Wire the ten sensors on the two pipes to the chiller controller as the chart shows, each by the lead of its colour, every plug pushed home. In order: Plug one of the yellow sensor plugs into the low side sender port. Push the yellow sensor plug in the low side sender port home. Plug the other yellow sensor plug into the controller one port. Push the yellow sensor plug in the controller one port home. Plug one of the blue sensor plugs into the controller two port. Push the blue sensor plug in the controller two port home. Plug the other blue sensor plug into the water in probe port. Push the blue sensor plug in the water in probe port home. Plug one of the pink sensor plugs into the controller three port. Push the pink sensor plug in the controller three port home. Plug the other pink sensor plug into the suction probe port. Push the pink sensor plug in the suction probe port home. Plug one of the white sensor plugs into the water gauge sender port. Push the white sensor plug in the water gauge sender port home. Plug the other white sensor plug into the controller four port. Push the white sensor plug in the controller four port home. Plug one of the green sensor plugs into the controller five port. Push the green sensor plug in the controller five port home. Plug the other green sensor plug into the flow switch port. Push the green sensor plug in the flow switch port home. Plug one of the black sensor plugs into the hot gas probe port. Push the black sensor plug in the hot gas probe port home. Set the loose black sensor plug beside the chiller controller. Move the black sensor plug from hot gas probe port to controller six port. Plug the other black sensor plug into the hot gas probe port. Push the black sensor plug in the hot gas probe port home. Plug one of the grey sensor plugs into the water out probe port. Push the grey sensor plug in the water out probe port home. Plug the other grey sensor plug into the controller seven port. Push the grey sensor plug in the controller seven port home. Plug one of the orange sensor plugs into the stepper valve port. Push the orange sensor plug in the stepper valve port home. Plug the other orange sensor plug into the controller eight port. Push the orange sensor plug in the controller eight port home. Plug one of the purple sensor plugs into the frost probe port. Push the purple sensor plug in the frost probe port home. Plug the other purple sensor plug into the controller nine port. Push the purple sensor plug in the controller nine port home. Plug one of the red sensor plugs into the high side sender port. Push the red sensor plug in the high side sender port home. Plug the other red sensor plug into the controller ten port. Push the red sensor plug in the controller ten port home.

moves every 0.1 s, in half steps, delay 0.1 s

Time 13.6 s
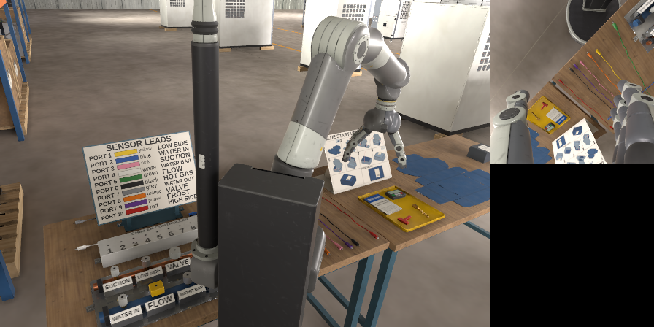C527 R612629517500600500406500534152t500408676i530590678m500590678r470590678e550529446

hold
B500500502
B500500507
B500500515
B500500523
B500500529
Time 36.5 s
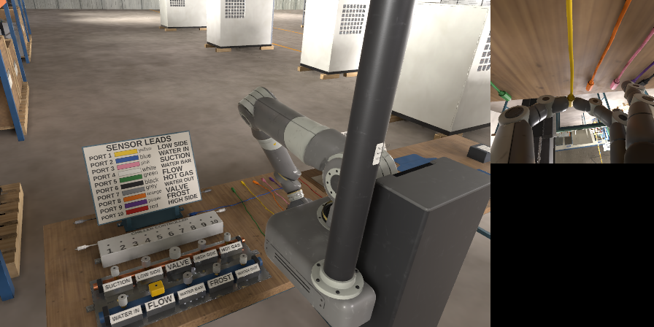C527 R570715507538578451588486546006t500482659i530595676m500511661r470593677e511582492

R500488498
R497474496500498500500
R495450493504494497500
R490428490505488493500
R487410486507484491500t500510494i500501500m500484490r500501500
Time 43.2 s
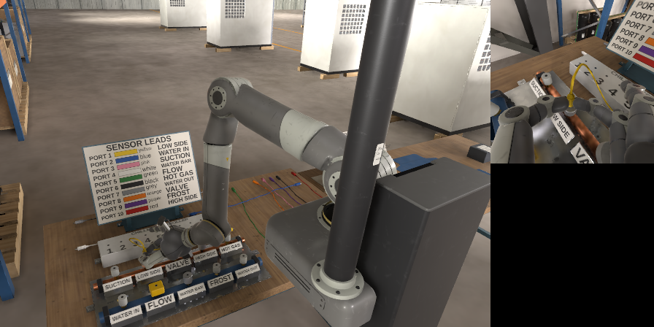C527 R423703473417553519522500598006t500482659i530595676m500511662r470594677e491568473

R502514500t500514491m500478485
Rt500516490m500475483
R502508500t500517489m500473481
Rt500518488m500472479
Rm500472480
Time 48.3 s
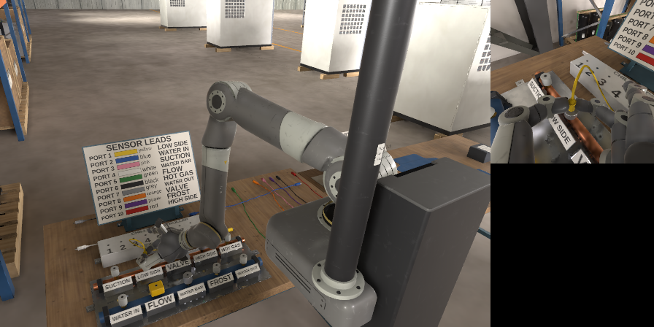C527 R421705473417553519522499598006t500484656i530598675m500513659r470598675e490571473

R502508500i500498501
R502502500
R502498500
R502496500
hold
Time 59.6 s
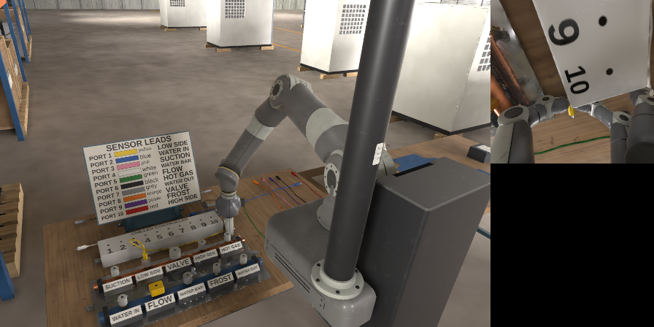C527 R487724535499600507485493599005t500483657i530600673m500511659r470607671e534573500

R500492500
hold
hold
hold
R505492503
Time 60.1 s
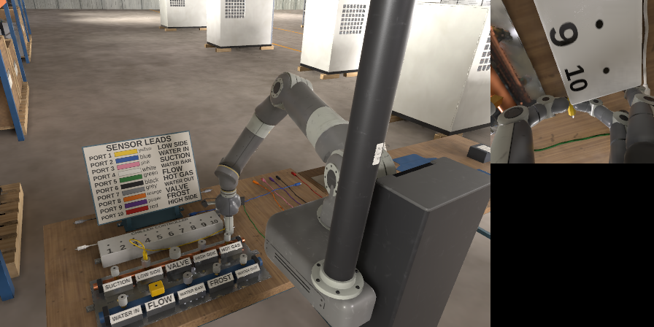C527 R487723535499600507485493599005t500483657i530595676m500511659r470603673e534572500

R509484507500498500500
R520478513500492500500
R534478519500486500500
R543482525500480500500
R547488526500474500500
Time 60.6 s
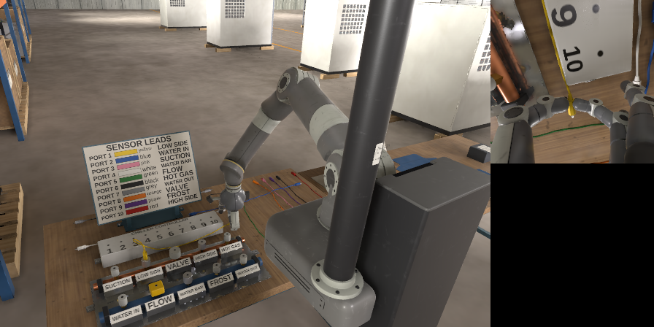C527 R493718538499600507477493597005t500483657i530595676m500511659r470603673e539568501

R547500524498470500500
R543514523498472500500
R534524519500480500500
R523526514500486500500
R514526508500492500500
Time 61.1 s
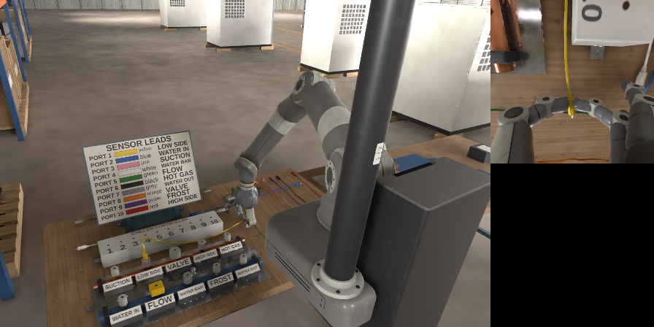C527 R504721545497600506454493589005t500483657i530595676m500511659r470603673e551571503

R507524503
R502518502
R500510500
hold
hold
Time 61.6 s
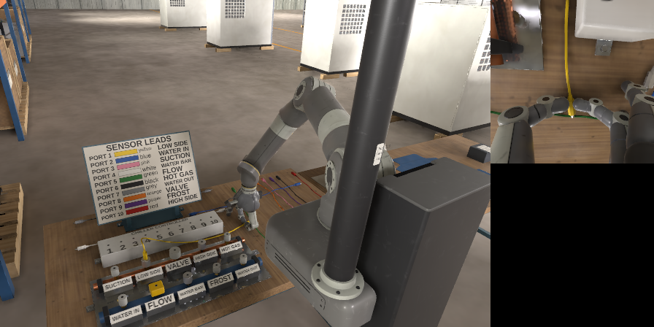C527 R505725546495600507452492587005t500483657i530596675m500511659r470603673e552575504

R500506500
hold
Rt500511494m500481488r500504498
R502506500497500496500t500504498i500499500m500493497r500501499
Rt500499500i500499500m500501500r500499500
Rt500498500i500499500m500502500r500499501
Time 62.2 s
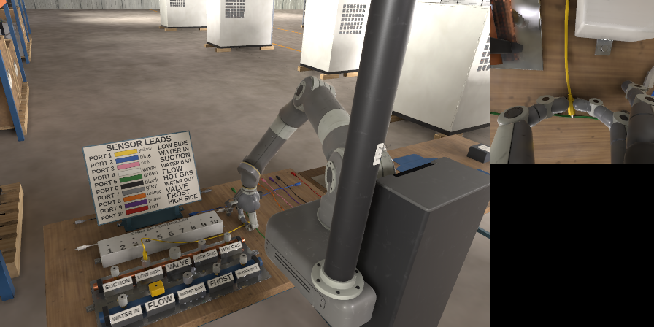C527 R505725546495600508452491587006t500482657i530596675m500512660r470604673e552575504

R500504498t500496500i500499501m500503500r500496502
Rt500495500m500504500
Rt500492500i500513494m500510500r500511493
Rt500495500i500516491r500513491
R500504500i500523484r500521485
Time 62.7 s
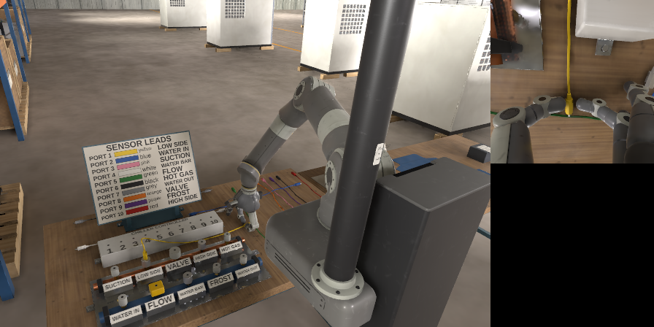C527 R505726546496600507452492587022t500475657i530606670m500520660r470610669e552576504

Rt500499501i500519486r500512491
Rt500500501i500512491r500510492
hold
hold
R500500500502498498500
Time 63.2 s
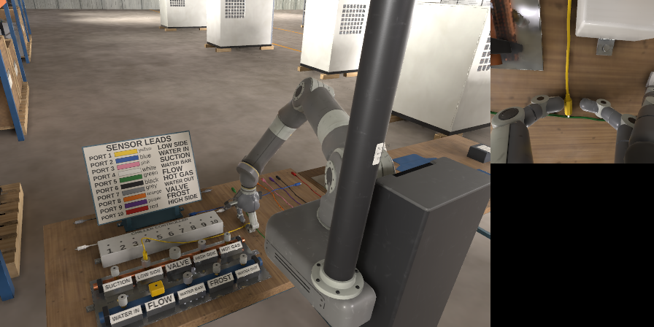C527 R505726546497600506452493588025t500474658i530624657m500523660r470623658e551576504

R500498500507498491500e475492496
R500496498511496484500
R500494498515494479500
R498494498516492477500
R498494500518492475500
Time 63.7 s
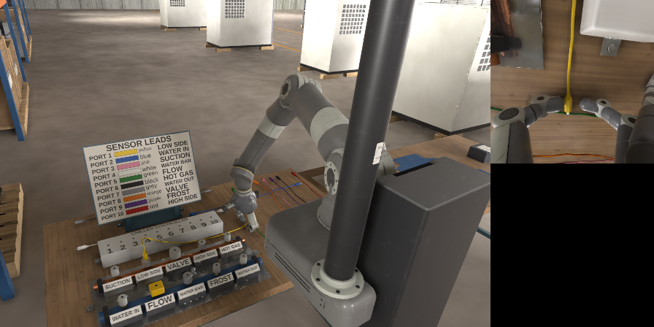C527 R506725546509598515448491585025t500474658i530624657m500523660r470623658e541573502

R500496500520494474500
R500498498522494474500
R500500498522494474500
R498502500522494476500
R500504500523494478500
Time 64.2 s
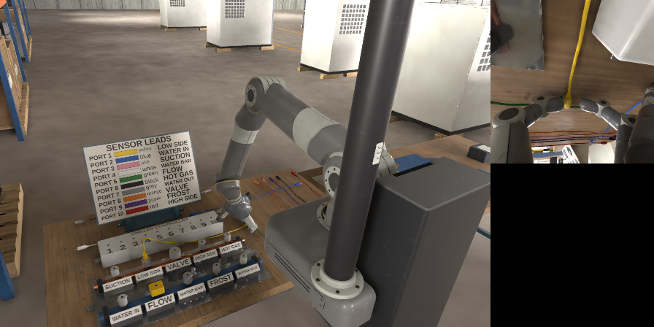C527 R506724546529589534440489580025t500474658i530624657m500523660r470624658e516572493

R500506498521494478500
R500506498515496483500
R500506500510496490500
R502504502507498495500
R502504502504500497500t500499501
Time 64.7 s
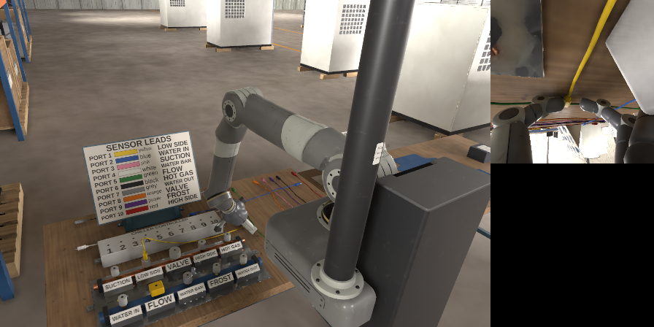C527 R506725546539579548435487575025t500475657i530624657m500523660r470624658e500578483

hold
hold
hold
Rt500504501m500495500
hold
Rm500495500
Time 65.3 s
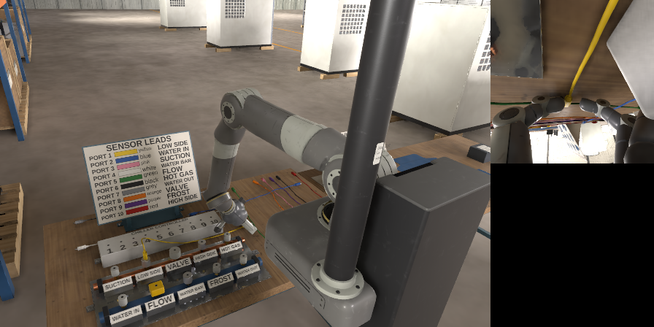C527 R506725546540578548435487575022t500476657i530624657m500521660r470624658e499579483

Rt500503501m500495500
Rt500503500m500495500
Rm500495500
Rt500503500m500495500
Rt500503501m500495500
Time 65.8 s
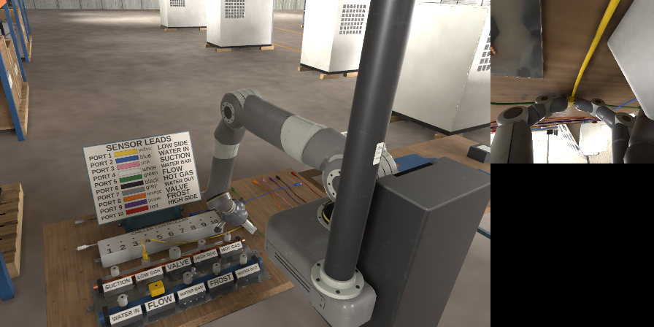C527 R506725546540578548435487575010t500481657i530624657m500514660r470624658e499579483

Rt500499501m500499500
Rt500504497i500498502m500491494r500499500
Rt500510493i500494505m500482488r500496503
Rt500515490i500493506m500476483r500492506
Ri500492506r500493506
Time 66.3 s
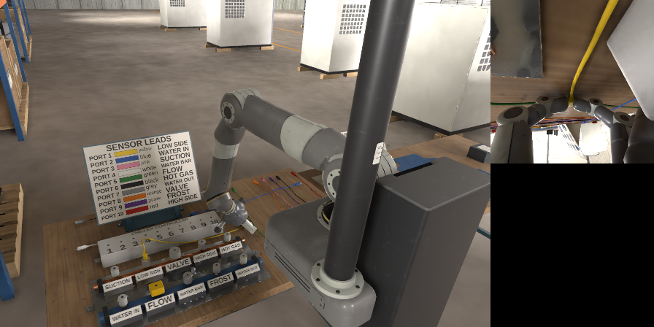C527 R506725546540578548435487575007t500482657i530620661m500511659r470616665e499579483

Rt500517491i500492506m500475484r500495504
R500502500t500517490i500492506r500497502
R502500500i500492506
R502498500i500492505m500475483r500498502
R502492500i500492505r500497502
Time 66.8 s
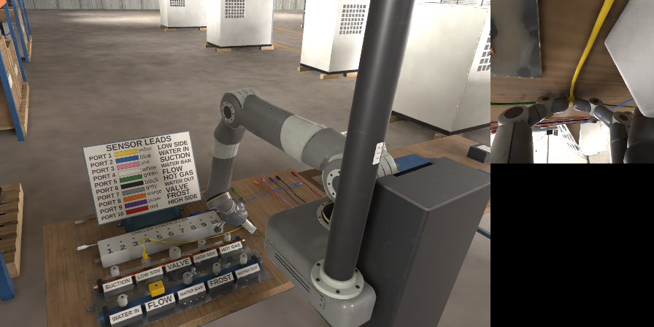C527 R506724546539578549435486575006t500482658i530615665m500511660r470609669e499579483

R502486500i500492505r500498501
R502480500i500492505
R500474500t500514491i500492505m500479486r500501499
R500468500t500511494i500492505m500484491r500502499
R500472500t500508495i500492504m500488493
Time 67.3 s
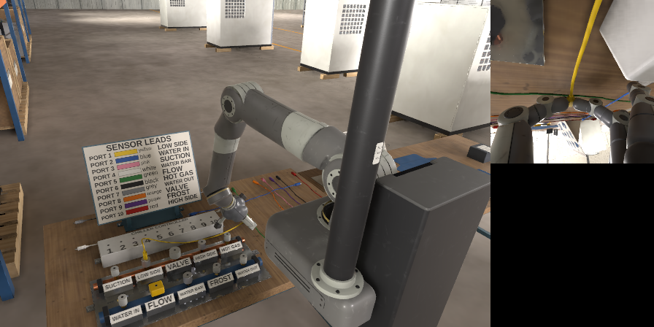C527 R506719546540578548435486575006t500482658i530603673m500511660r470602674e499574482

R500480500i500496502r500504497
R500488500r500503498
Ri500499500r500503498
hold
hold
